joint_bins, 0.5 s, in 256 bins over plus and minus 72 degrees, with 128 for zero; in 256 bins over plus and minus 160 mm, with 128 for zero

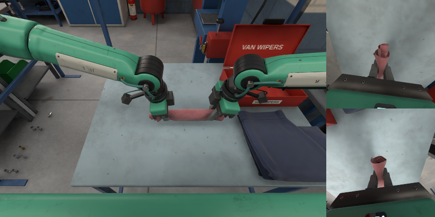R joints 108 53 -115 130 -88 63 -16, 449 -174 123, 6 21 -98, -100 0 -6, 15. L joints 104 23 -108 120 -91 61 6, 449 -10 122, 7 -22 -97, 100 0 7, 16. Torso joints 610. Base. Head 0 52. Camera 130 0 573, 61 0 -79, 0 -100 0

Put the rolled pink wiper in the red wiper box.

128 127 128 128 128 128 129 34 128 129 128 128 128 128 128 34 128 127 64 128 128 128
